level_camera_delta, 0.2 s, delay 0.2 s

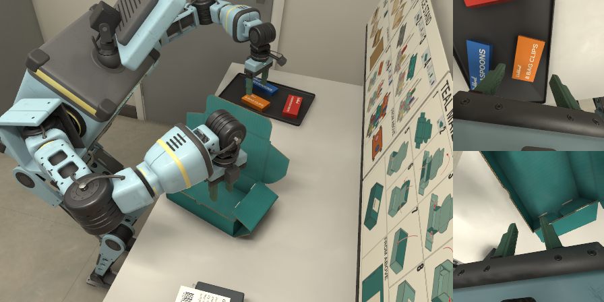R 20 752 658, -1 100 2, 77 0 63, 41. L 148 808 1229, 0 100 0, -65 0 -76, 80. Base. Camera 893, 3 68 73, 100 -4 0

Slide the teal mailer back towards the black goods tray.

R473560501498468497489 L500500500
